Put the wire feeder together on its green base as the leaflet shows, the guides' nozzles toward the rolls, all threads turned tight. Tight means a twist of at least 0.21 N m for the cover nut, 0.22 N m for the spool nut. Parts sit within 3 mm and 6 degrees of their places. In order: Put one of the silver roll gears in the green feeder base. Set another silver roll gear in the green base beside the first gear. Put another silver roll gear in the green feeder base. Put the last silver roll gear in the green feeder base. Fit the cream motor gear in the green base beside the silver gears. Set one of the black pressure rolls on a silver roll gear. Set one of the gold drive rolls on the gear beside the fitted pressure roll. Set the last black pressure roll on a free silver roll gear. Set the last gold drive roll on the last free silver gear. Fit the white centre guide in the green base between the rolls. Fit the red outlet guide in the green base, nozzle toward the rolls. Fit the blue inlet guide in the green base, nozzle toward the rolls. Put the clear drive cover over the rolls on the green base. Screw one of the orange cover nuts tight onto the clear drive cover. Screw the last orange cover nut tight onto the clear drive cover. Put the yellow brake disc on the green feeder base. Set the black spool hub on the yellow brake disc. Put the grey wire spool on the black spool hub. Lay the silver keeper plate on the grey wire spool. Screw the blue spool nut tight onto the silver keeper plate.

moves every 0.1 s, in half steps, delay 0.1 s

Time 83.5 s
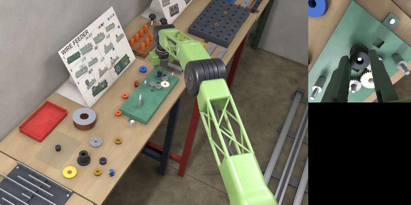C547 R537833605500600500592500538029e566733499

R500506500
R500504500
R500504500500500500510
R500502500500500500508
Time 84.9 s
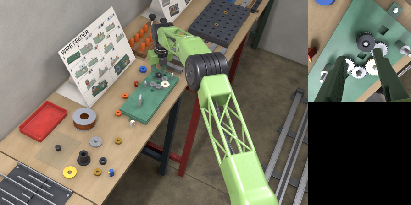C547 R534826598500600500592500538042e564721495

R457468409
R457468407
R457468405
R455470405498498500500
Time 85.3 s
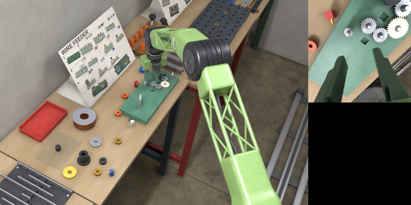C547 R525818578500600501592500539042e559698483

R455478405
R455486405
R455494405500498500500
R455502405
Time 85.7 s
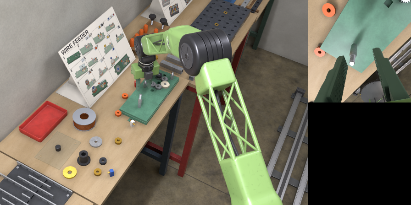C547 R515814557500600500592500540042e553683471

R455520407
R458538412498498500500
R458544414
R458544414
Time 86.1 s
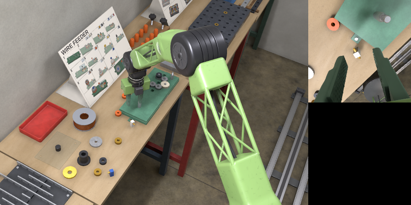C547 R506818537500600501591499541042e546675462

R458546414
R460548414498498500500
R464548420
R468548433
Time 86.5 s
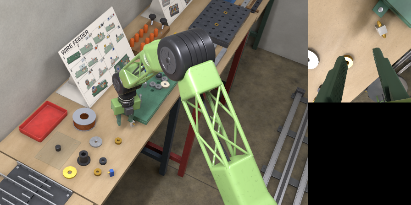C547 R498828517500600500591500542042e537674456

R478546458
R492536481
R499520494
R498508498
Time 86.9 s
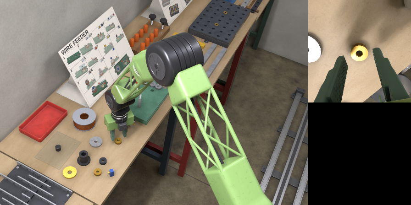C547 R493837507500600500591500542042e530678454

hold
hold
hold
R502506500
R502512500
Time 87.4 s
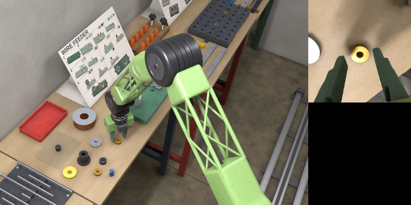C547 R493838507500600500591500542042e529679455

R502518500
R500518500
R500516500
R500510500
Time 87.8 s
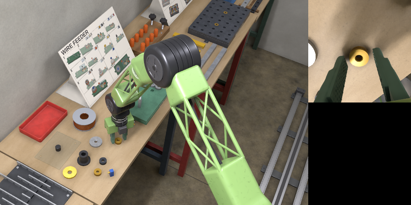C547 R493842507500600500591500542042e529681456

hold
R500502500
R500502500500500500476
hold
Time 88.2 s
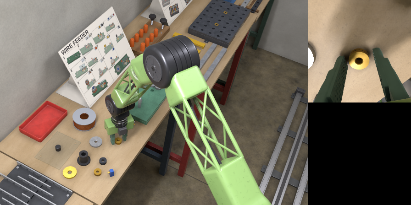C547 R493843507500600500591500542042e528682457

hold
hold
hold
hold
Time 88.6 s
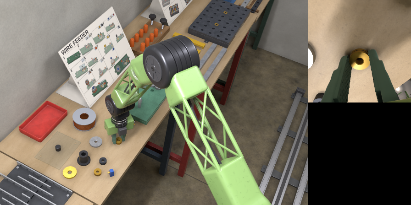C547 R493843507500600500591500542029e528682457

hold
hold
R502484502500498500500
R505466509
R517450530500494500500
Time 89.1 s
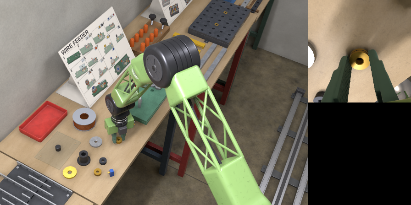C547 R493841507500600500590500543028e529681456

R531444555500490500500
R541444570500488500500
R545444577500486500500
R544446581500484500500
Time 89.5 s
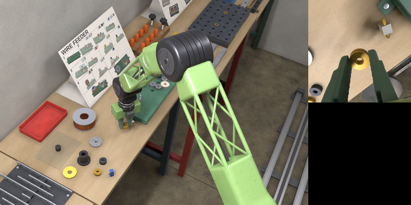C547 R500829520500600500587500550028e537676457

R544446581500484500500
R545446579502486500500
R546448581502486500500
R548460583500484500500
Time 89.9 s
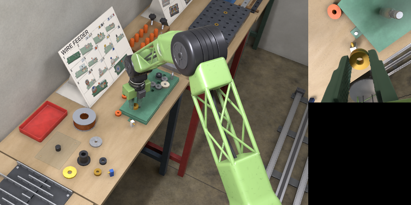C547 R510817538500600500580500559028e547675462

R550476587500484500500
R549494591500484500500
R551508591502482500500
R551522591502482500500
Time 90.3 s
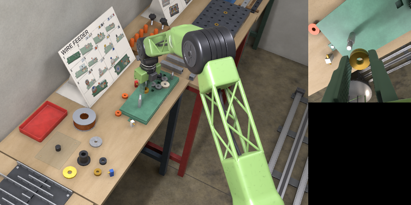C547 R520813557500600499572501569028e555680470

R550524589502484500500
R552526589500484500500
R552526589500484500500
R552526589502484500500
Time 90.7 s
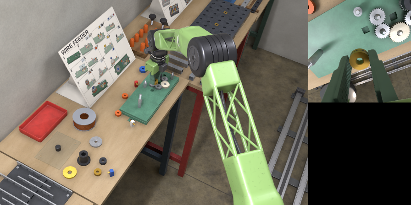C547 R531818578500600499562501578028e562694482

R550528589502482500500
R546530583502484500500
R539532572502486500500
R526532547
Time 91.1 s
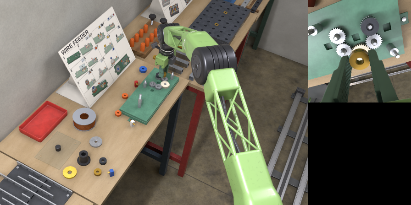C547 R542824597500600500552501585028e569713493

R512534521
R503520506500498498500
hold
R498502500500500500500
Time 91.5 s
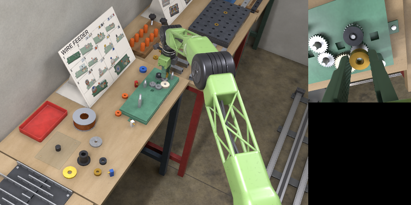C547 R544830601500600500549500587028e570723497

hold
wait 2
R500500500
R500504500
R500506500
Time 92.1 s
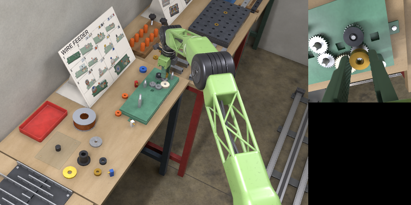C547 R544830601500600500550500587028e570723497

R500508500
R500510500
R500510500
R500510500
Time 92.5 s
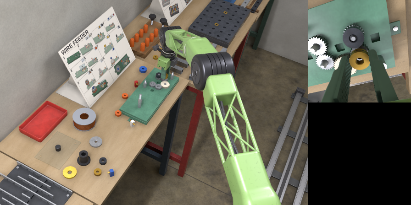C547 R544832601500600500550500587028e570724498

R500508500
R500508500
R500506500
R500506500
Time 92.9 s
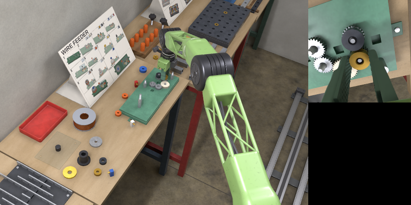C547 R544834601500600500550500587028e570725498

R500504500500500500510
R502502500500500500509
hold
hold
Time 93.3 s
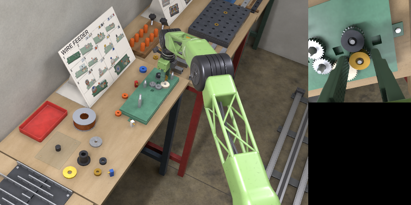C547 R544835601500600500550500587038e570726498

hold
hold
R498484496
R493468489500500500505
R479454464
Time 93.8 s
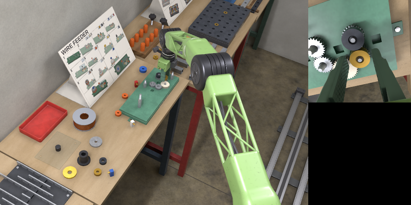C547 R544833601500600500550500587038e570725498

R464454438
R454454419
R450460413500502500500
R450462411
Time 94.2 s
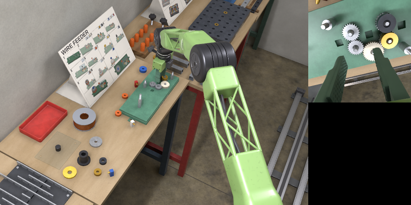C547 R536823586500600500550500587043e566708490

R450460411
R450464411
R449468409
R449480409
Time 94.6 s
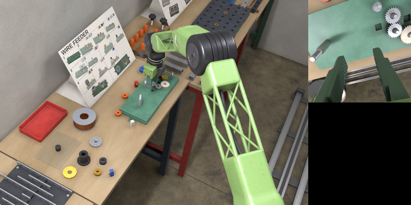C547 R525815566500600501551499586043e560689478

R447494406
R447504406498502500500
R447506406
R447514406
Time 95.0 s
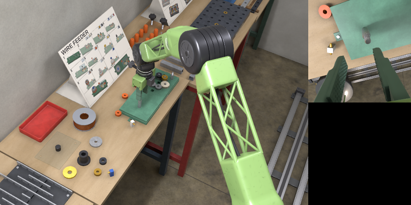C547 R514814545500600500551500586043e553677466

R449522409
R449528409
R449530409
R449528409500502500500
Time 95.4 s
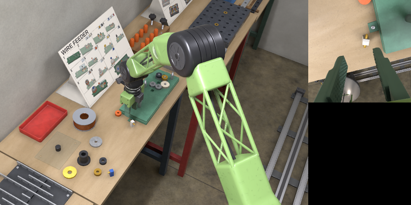C547 R503819525500600500551500586043e544671457

R448528411
R449530409
R449532409
R449530409
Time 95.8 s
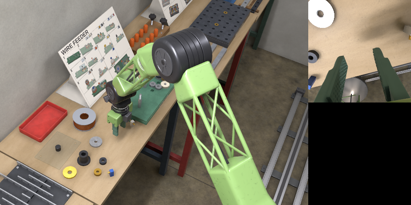C547 R492826504500600501552499585043e534669449

R450528411
R452532417498502500500
R457534425
R473536451
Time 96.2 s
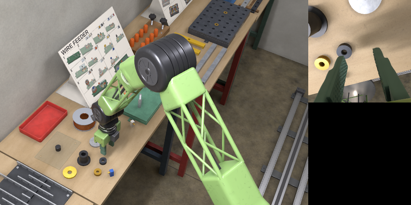C547 R482833485500600500553500585043e523670441

R488534477
R496522496
hold
R502500500
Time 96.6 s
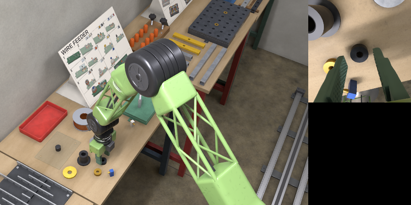C547 R479839480500600500553500585043e517673439

hold
hold
hold
R500506500
R498512500
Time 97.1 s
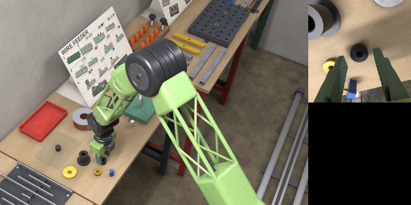C547 R479839480500600500553500585043e517673440

R498516500
R500518500
R500516500
R500510500
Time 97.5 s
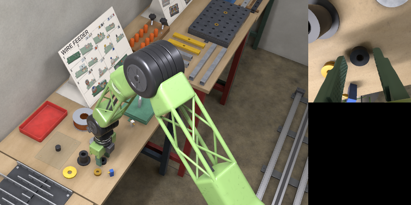C547 R479842480500600500553500585043e516676441

R500504500
hold
R500500500500500500476
R500500500
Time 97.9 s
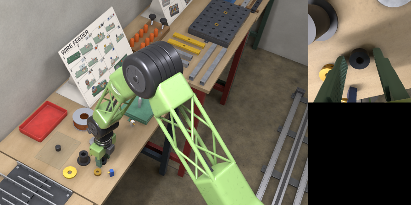C547 R479843480500600500553500585043e515677441

hold
hold
hold
hold
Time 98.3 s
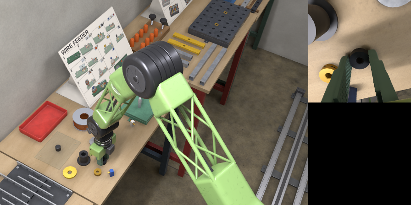C547 R479843480500600500553500585029e515677441

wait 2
R502486502
R505468509
R515450534
R526444559
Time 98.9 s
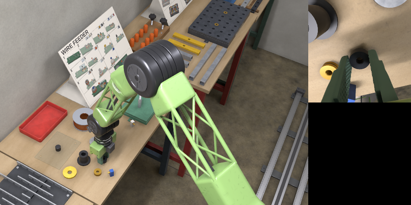C547 R480840481500600500553500585028e517675441

R537448576
R542454586
R543462591
R545470593
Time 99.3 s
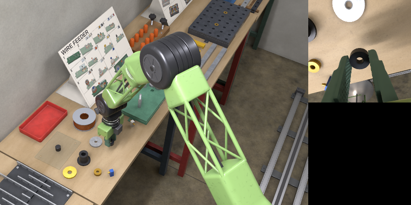C547 R487829497500600500553500585028e527670445

R545472593
R545472593
R543470593
R543470593
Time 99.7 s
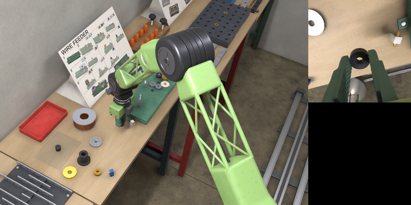C547 R496822517500600499553500585028e537671454

R545472593
R545472593
R543474593
R545478595
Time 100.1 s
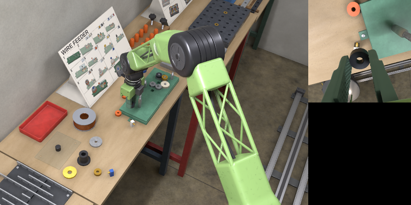C547 R506815538500600499553500585028e546675462

R547488595
R545502595
R545518595
R543530593
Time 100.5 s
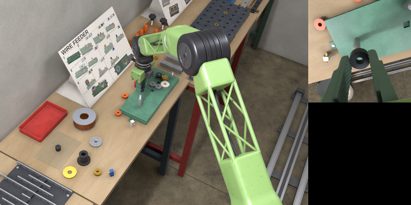C547 R515813559500600499553500585028e553684472

R543536591
R542538588
R540542584
R535544574
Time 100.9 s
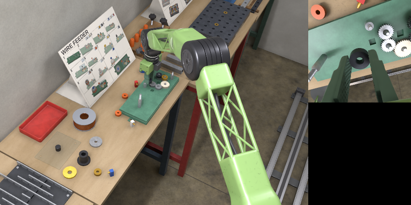C547 R524820580500600499553501585028e559701484

R522542546
R508534519
R502518504
R502506502
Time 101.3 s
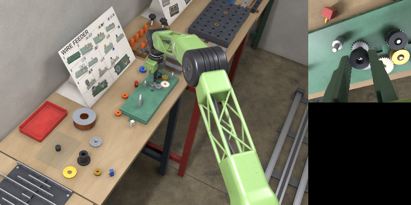C547 R529829591500600500553500585028e561715492

hold
hold
R500500498
hold
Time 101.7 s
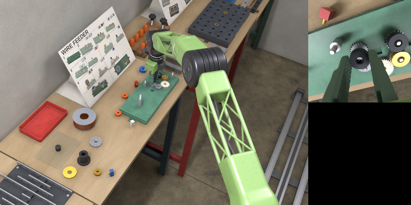C547 R529830591500600500553500585028e561716492

hold
R500502500
R498504500
R498506500
R500508500
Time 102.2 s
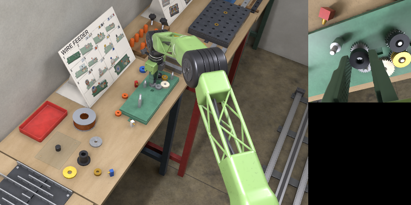C547 R529830591500600500553500585028e561716492

R502510498
R500510500
R500510500
R500510500
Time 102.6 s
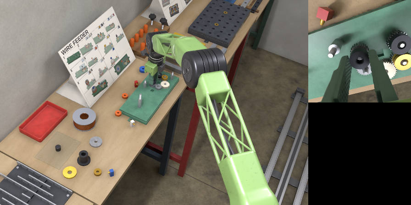C547 R529832591500600500553500585028e561717492

R500510500
R500506500
R500504500
R500502498500500500510
